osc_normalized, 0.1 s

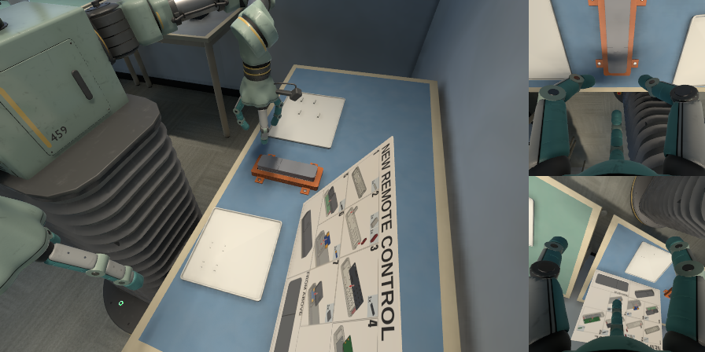R 374 -254 293, 0 0 -100, 0 100 0, 142, tips 0 -82 147, 71 41 147, -71 41 147. L 396 250 153, -1 -1 -100, 54 -84 0, 71, tips 0 43 147, 38 -22 147, -37 -22 146. Base. Camera 647 -253 598, -30 59 -75, 92 39 -6

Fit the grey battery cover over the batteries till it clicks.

done
